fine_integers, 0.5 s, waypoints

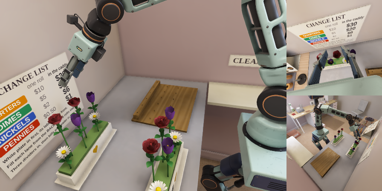R 683 115 368, 67 5 -74, 7 -100 0, 57. Base. Camera 252 527 615, 32 -78 -54, -94 -33 -8
68265,11535,36836,-29049,-936,-11194,5652,0,0,0

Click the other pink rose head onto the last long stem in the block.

66188,11440,38567,-29060,-931,-11170,5651,-14,-5,0
